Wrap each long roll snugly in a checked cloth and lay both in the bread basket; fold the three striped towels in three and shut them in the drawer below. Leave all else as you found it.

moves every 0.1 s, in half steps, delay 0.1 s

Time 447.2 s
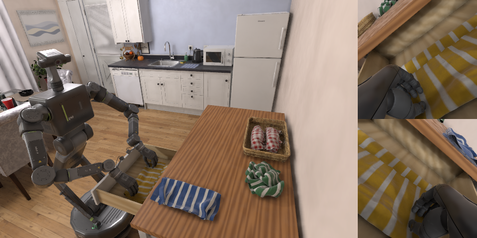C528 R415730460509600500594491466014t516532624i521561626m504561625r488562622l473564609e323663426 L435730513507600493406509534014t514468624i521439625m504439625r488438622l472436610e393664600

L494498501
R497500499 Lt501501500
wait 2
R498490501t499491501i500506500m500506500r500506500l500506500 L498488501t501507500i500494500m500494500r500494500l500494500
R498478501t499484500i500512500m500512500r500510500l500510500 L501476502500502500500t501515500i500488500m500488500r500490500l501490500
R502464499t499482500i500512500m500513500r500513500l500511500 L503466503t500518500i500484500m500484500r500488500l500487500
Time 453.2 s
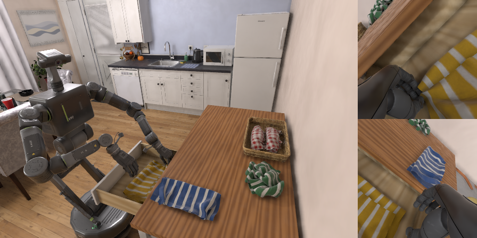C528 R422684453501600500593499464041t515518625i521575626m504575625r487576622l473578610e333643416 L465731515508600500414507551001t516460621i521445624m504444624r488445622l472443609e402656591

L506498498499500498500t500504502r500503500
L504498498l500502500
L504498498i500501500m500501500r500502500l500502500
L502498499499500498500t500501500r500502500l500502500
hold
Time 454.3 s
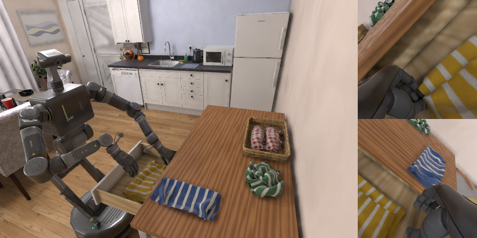C528 R422684453501600500593499464041t515518625i521575626m504575625r487576622l473578610e333643416 L467731514510600499414509551005t515465624i521445625m504446625r487451622l473449609e403655589

Li500501500r500501500
L500496500t500502501i500498501m500499501r500498500l499498500
L501492502t500508501i500491501m500490501r499488501l498489501
L503488503t500514501i500482501m500483501r499475502l499481501
L504484505t500514500i500481500m500486499r500476500l500480500
L503480503m500487499
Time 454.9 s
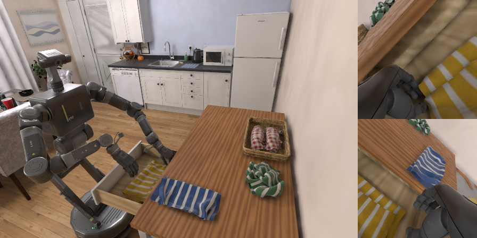C528 R422684453501600500593499464041t515518625i521575626m504575625r487576622l473578610e333643416 L467730514510600499414509551026t515475625i521434626m504434626r486434623l471436610e403655590

L501480502i500495499l501491499
L498482501l501494499
L498482501
L498484501
L498486501
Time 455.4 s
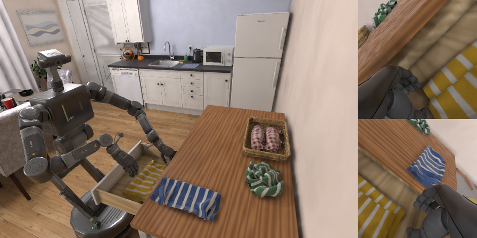C528 R422684453501600500593499464041t515518625i521575626m504575625r487576622l473578610e333643416 L468726514510600499414509551042t515482624i521425625m504425625r487424622l472423609e404653592

L497492503
L498494501
L498496501
hold
hold
L492476501500498500500
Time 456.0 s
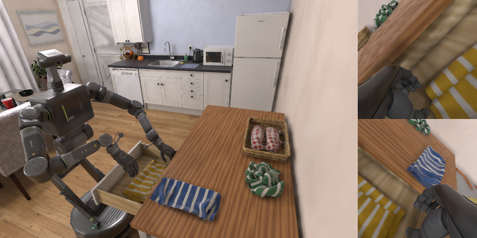C528 R422684453501600500593499464041t515518625i521575626m504575625r487576622l473578610e333643416 L467724514510600499414509551042t515482624i521425625m504425625r487424622l472422609e404653592

L485452500498496501500
L472430501499494503500
L460422504500492504500
L447418503499490507500e510472533
L442418503499490509500
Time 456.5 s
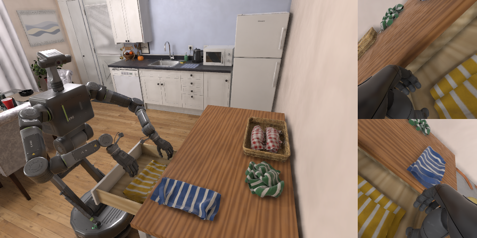C528 R422684453501600500593499464041t515518625i521575626m504575625r487576622l473578610e333643416 L460709515507600499411507546042t515482624i521425625m504425625r487424622l472422609e405648599

L442418503499490509500
L449418502501490508500
L458420498501492506500
L466424497502492506500
L475438498502494506500
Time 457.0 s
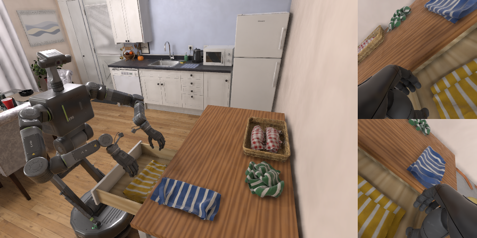C528 R422684453501600500593499464041t515518625i521575626m504575625r487576622l473578610e333643416 L448689515502600499408502538042t515482624i521425625m504425625r487424622l472422609e407643603

L480450498502496504500
L489472500
hold
L498498501
hold
hold
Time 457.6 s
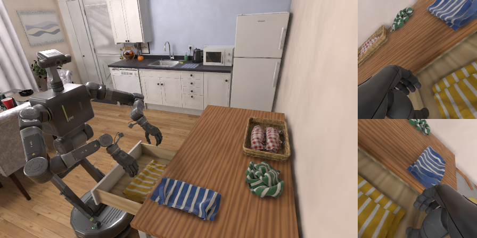C528 R422684453501600500593499464041t515518625i521575626m504575625r487576622l473578610e333643416 L446683515500600500407500537042t515482624i521425625m504425625r487424622l472422609e408641602

B503500500
B512500500
B525500501
R506502498501500502500 B537500502
B547501502
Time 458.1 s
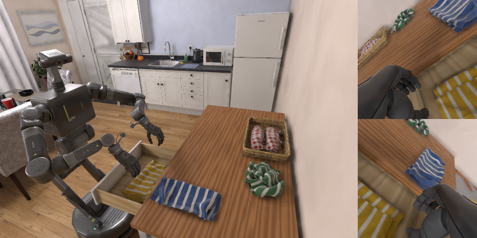C528 R429684450501600500593499464041t515518625i521575626m504575625r487576622l473578610e342643413 L454682512501600500407501536042t515482624i521425625m504425625r487424622l472422609e417641599

B552501502
B552500502
B549500502
B543500502
B533500502
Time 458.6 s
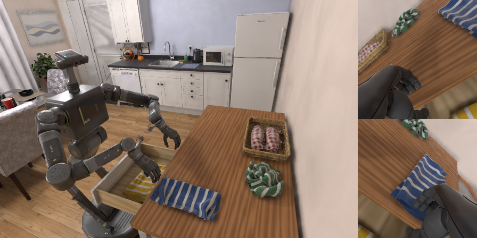C528 R457684441500600500594500465041t515518625i521575626m504575625r487576622l473578610e368643403 L480683502500600500407500536042t515482624i521425625m504425625r487424622l472422609e441640590

B520500501
hold
hold
hold
hold
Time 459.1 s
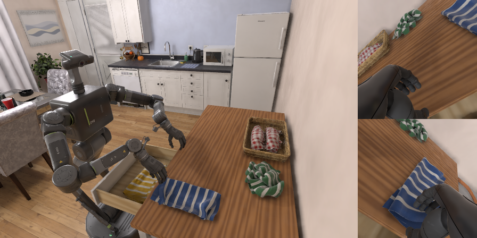C528 R460684439501600500594500465041t515518625i521575626m504575625r487576622l473578610e373643401 L484682501500600500407501536042t515482624i521425625m504425625r487424622l472422609e446640589

hold
hold
hold
hold
hold
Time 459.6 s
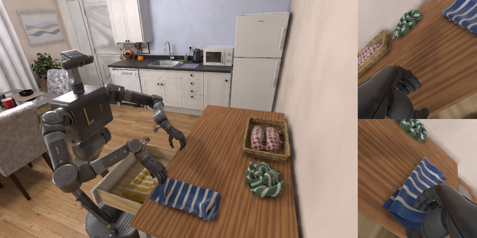C528 R461684439500600500594500465041t515518625i521575626m504575625r487576622l473578610e373643402 L485683501500600500407500536042t515482624i521425625m504425625r487424622l472422609e446641588

hold
hold
R522492486499502498500t500504500i500496500m500497500r500496500l500498500 L499494518499502498500
R549486473498504494500t500509500i500490500m500491500r500491500l500493500 L499488538499504498500
R574482460496508491500t500512500i500487500m500488500r500487500l500490500 L500484561498508496500
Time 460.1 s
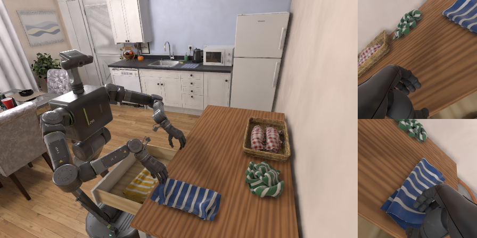C528 R465683436501600500593499464034t515522625i521571626m504572625r487572622l473575610e375642402 L485682504501600500407501537042t515482624i521425625m504425625r487424622l472422609e445640592

R591482453495510489500t500504499i500497499m500499500r500493500 L500482572498510496500
R598486449495510487500t501518495i499491497m500496498r500495500l500493500 L501482578498510496500
R602490448493510488500t500503500i500498500m500496500l500497500e558480540 L503480579498510494500
R602496448493510490500t500508498i500494499m500496499l500497500e562478548 L503482577498512496500
R602498450493510490500t502518492i500489496m500493498e566476559 L504482576498514496500
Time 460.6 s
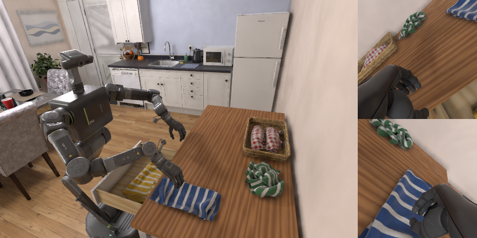C528 R490681424509599495589489456011t516535623i521561625m504563625r487563622l473566610e388638411 L486678523505600498411505545042t515482624i521425625m504425625r487424622l472422609e438634611

R594504456496508491500t500496501i500501500m500501500 L504486570499514498500
R587508459496508491500t500504499i500498500m500498500 L503486564498512496500
R572510465497506493500t499488505i500507503m500503502 L502488556499512498500
R554508473495504493500t500502500i500499500m500499500 L502490540499510498500
R540506481496504495500t499492502i500504501m500500501 L502492530
